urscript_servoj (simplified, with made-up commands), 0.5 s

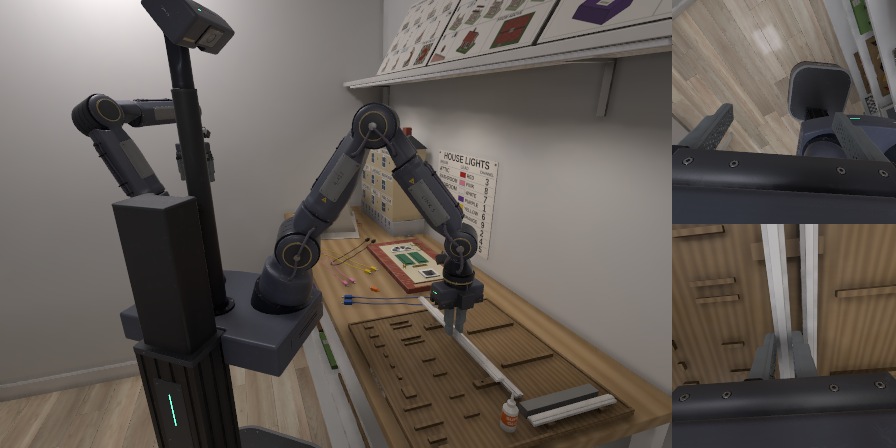R joints 67 15 -21 108 6 38 -125, 97 -583 948, 0 0 -100, 58 -82 0, 17. L joints -6 -9 -4 99 -21 91 2, 321 310 1231, 0 0 -100, 0 -100 0, 110. Torso joints 588. Base. Camera -693 -589 1471, 89 34 -32, 34 -94 -3
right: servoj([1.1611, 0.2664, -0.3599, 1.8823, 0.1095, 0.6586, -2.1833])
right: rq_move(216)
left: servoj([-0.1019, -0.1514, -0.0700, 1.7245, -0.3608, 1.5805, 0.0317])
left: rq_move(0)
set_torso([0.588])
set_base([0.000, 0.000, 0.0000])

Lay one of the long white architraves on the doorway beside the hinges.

right: servoj([0.7963, 0.3176, -0.4062, 1.8505, -0.0182, 0.6717, -1.7689])
right: rq_move(255)
left: servoj([-0.1017, -0.1512, -0.0704, 1.7251, -0.3606, 1.5795, 0.0314])
